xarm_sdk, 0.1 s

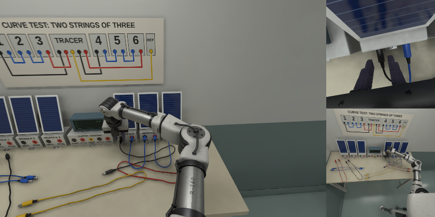R 829 224 67, 25 3 -97, 9 -100 -1, 29. Base. Head 0 30. Camera 261 0 570, 87 0 -50, 0 -100 0
arm.set_servo_cartesian([828.9, 224.2, 66.9, -179.5, -14.9, 5.0])
arm.set_gripper_position(222)
base.move(0.0, 0.0, 0.0)
head.move(0.0, 29.9)

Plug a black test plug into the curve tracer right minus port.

arm.set_servo_cartesian([807.1, 224.6, 83.9, -179.5, -14.9, 16.5])
head.move(0.1, 30.0)
